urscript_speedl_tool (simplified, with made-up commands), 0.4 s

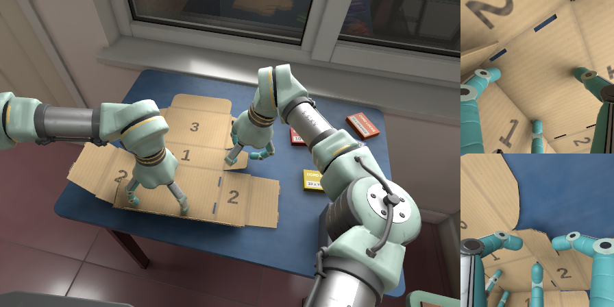R 40 583 418, -24 97 4, 35 13 -93, 46, tips 0 -31 133, 27 16 133, -26 15 132. L -145 603 319, 0 100 -1, 16 1 99, 119, tips 0 68 146, 58 -34 147, -58 -34 147. Base. Camera 620, 2 81 58, 100 -2 0

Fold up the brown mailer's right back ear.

right: speedl(in_tool([-0.014, -0.006, 0.045, -0.02, 0.00, 0.00]), a=5)
right: rq_move(173)
right: set_thumb([0.000, 0.000, 0.000])
right: set_index([0.000, 0.000, 0.000])
right: set_middle([0.000, 0.000, 0.000])
left: speedl(in_tool([0.000, 0.000, 0.000, 0.00, 0.00, 0.00]), a=5)
left: rq_move(48)
left: set_thumb([0.000, 0.000, 0.000])
left: set_index([0.000, 0.000, 0.000])
left: set_middle([0.000, 0.000, 0.000])
set_base([0.000, 0.000, 0.000])
